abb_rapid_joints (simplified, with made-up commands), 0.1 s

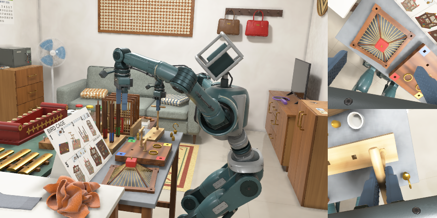R joints 114 72 -107 101 -82 94 -148, 431 -391 176, 1 0 -100, -7 -100 0, 11. L joints 147 45 -130 81 -55 101 -126, 460 330 362, 0 0 -100, 48 -88 0, 110. Torso joints 262. Base. Camera 55 1657 689, 16 -96 -24, -98 -17 5
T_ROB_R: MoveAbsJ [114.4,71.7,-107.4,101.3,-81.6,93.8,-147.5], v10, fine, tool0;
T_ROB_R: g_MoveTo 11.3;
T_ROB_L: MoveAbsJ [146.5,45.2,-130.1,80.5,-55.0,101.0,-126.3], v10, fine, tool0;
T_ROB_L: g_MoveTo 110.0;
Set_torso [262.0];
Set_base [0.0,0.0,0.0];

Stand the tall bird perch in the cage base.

T_ROB_R: MoveAbsJ [119.3,69.7,-107.0,99.4,-79.0,98.8,-143.2], v200, fine, tool0;
T_ROB_R: g_MoveTo 0.3;
T_ROB_L: MoveAbsJ [146.5,45.2,-130.1,80.4,-55.0,101.0,-126.4], v10, fine, tool0;
Set_base [-0.2,0.1,0.0];
